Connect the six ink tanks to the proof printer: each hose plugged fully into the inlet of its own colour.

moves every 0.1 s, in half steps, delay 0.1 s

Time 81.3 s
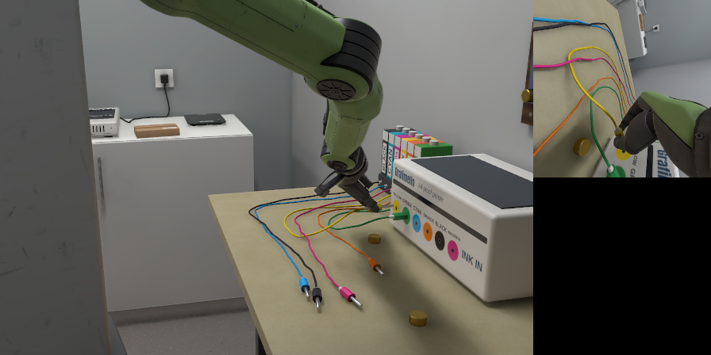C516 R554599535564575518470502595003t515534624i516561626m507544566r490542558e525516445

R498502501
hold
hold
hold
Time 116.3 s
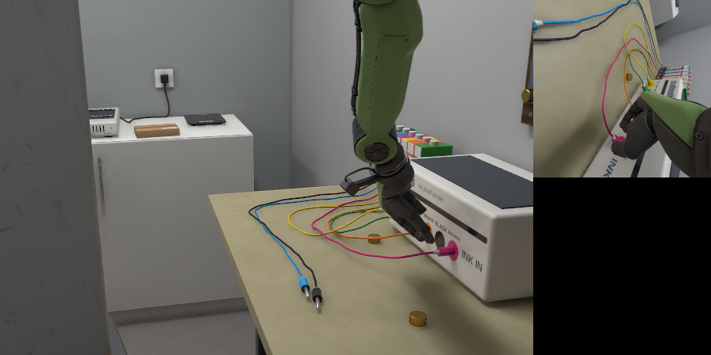C516 R566593481563575479495531595016t515525624i515569626m506544572r490540566e533485432

R462504497511536488500m500500501
R465504495511536488500
R465504495509536489500
R464502493508538490500
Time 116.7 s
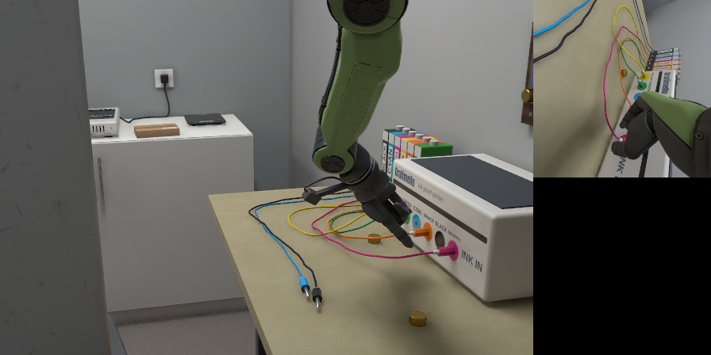C516 R559594480563572469522522595016t515525624i515569626m506544574r490540566e530493428

R463500492508538490500
R463500492506538491500
R463500492503538491500
R462500490503538491500
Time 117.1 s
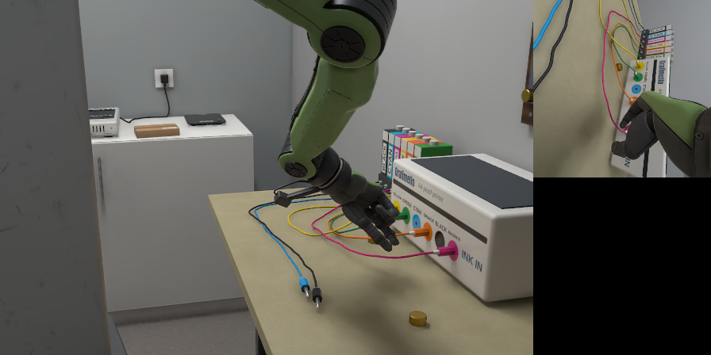C516 R551595478558570457548514587016t515525624i515569626m506544574r490540566e525503427

R460500488504538492500
R461500486504540492500
R461502486503540493500
R461504486503538493500
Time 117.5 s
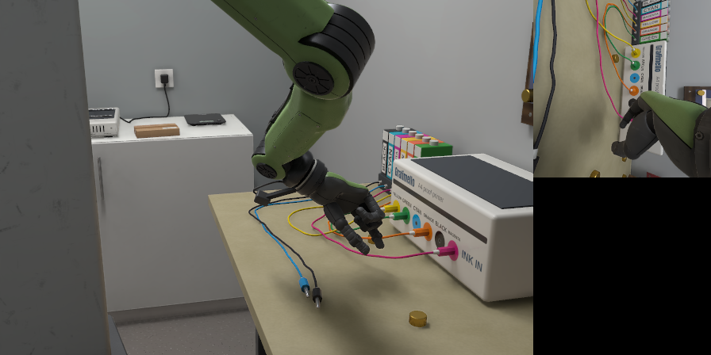C516 R543595475548568444570509571016t515525624i515569626m506544574r490540566e518513428

R459504487503538493500
R458506485502540492500
R460510484502540492500
R458512485503538491500
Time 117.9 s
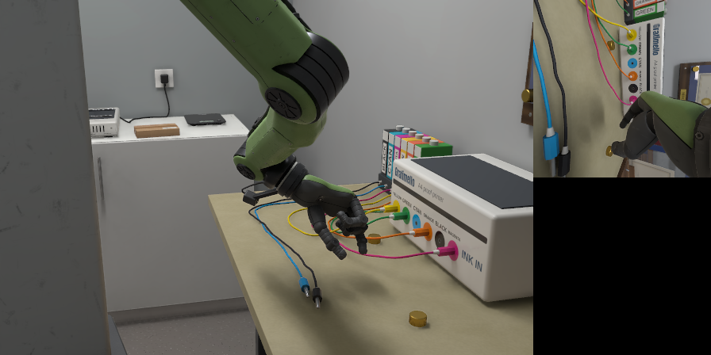C516 R534596472534567434587503549016t515525624i515569626m506544574r490540566e510521431

R458514485503538491500
R458520485502534492500
R464524486501530494500
R474520491502520496500
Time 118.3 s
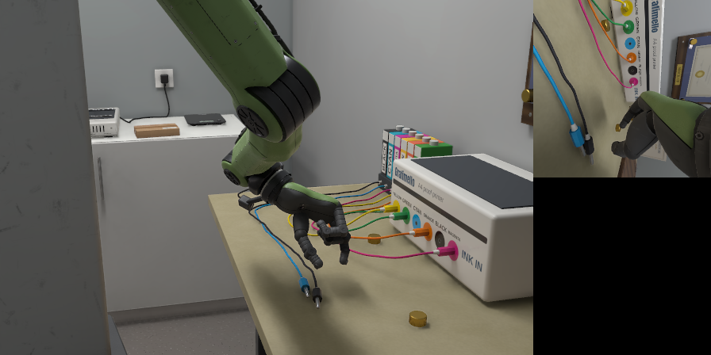C516 R525599468519567428597497524016t515525624i515569626m506544574r490540566e502527435

R485514496502512499500
R493508497
R497504499
hold
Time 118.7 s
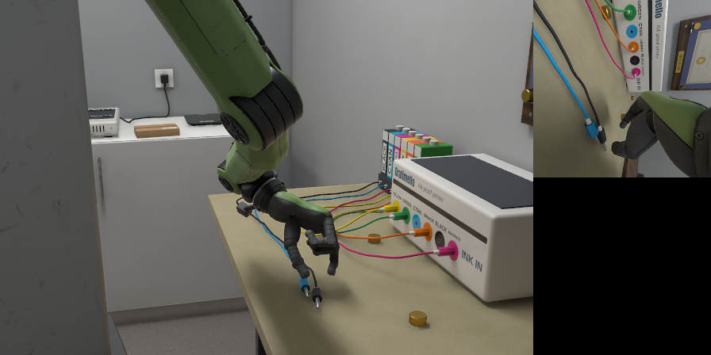C516 R521602467513567427599495514016t515525624i515569626m506544574r490540566e498530437

R500500500
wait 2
R504508499
R508516497503500501500
R507526495504500502500
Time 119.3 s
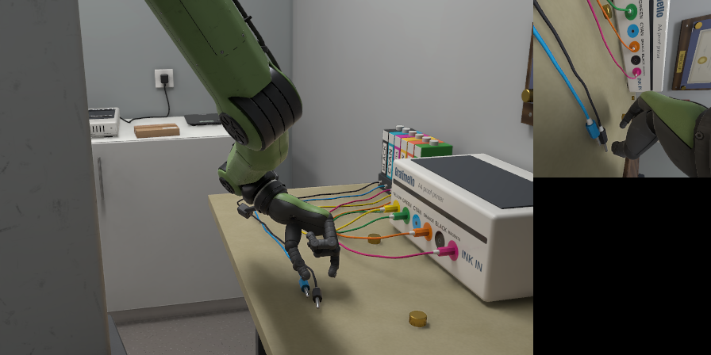C516 R521603467513567427599496514016t515525624i515569626m506544574r490540566e498530437

R508532494505500504500
R505526497
R502516499504500502500
R503506501
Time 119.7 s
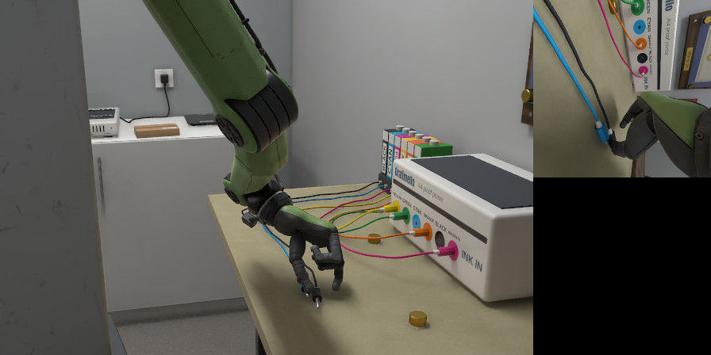C516 R523609466511570429599497513016t515525624i515569626m506544574r490540566e496531437

R510502500
R519500499501500497500
R523500499501498497500
R525500497
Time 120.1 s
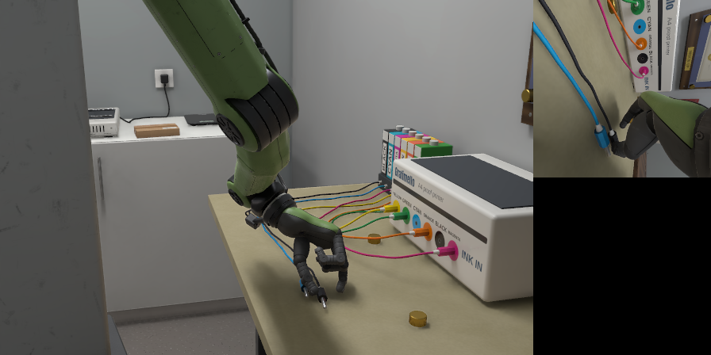C516 R525609466512570430599496513016t515525624i515569626m506544574r490540566e497530437

R523498499499498498500
R514494500
R504490502499500498500
R492488503
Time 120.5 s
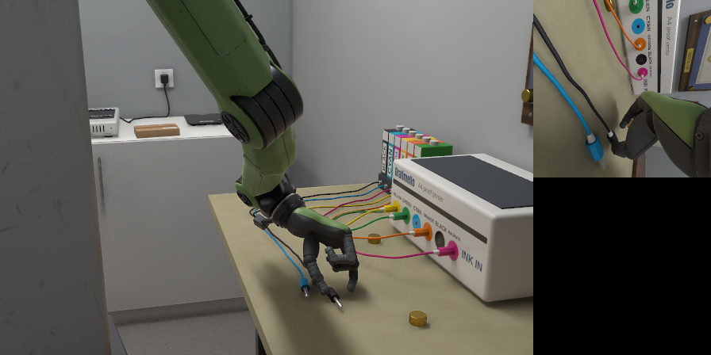C516 R529609466514570430599495515016t515525624i515569626m506544574r490540566e498530438

R488488504
R488492504
hold
R497500499
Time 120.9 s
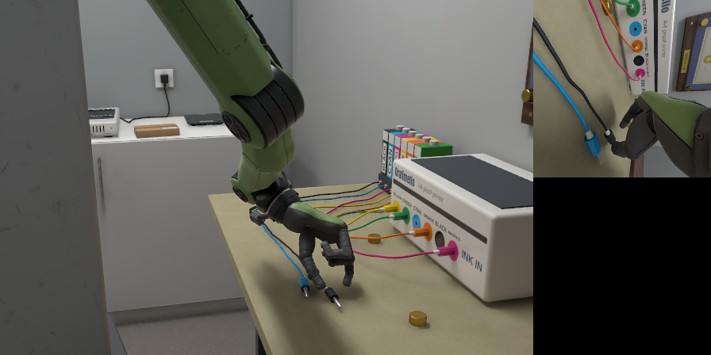C516 R527607467514569429599495515016t515525624i515569626m506544574r490540566e498529437

hold
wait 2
R497500499501496502500t500503499i500496499
R496500501501490504500t500507499i501492498m500500499r500500499
R496504501503484508500t500502500i500497500m500500501r500500501
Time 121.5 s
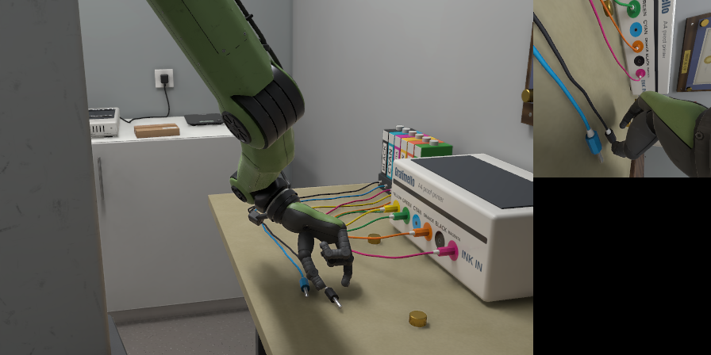C516 R527607467514570430599496516014t515526624i515567625m506544574r490540566e498529437

R497510499504482509500t500505499i500495499m500500499r500500499
R497518499506486508500t499497501i499503501m500500501r500500501
R497522499505492507500t500502500i500498500
R497520499503498505500t500502501i500498501
